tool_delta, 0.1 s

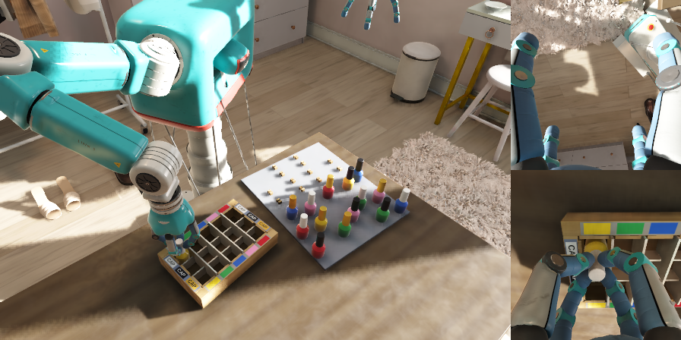R -165 616 438, 1 100 1, 100 -1 0, 10, tips 0 -11 122, 12 0 123, 0 13 122, -11 0 123. L 321 390 1054, 0 100 0, -33 0 -94, 126, tips 0 73 123, 73 0 123, 0 -73 123, -73 0 123. Base. Camera 692, -1 68 73, 100 1 0

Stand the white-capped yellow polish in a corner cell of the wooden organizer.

R500500504500500500490t500514491i478500485m500480487r521500487 L500500500 B500500500
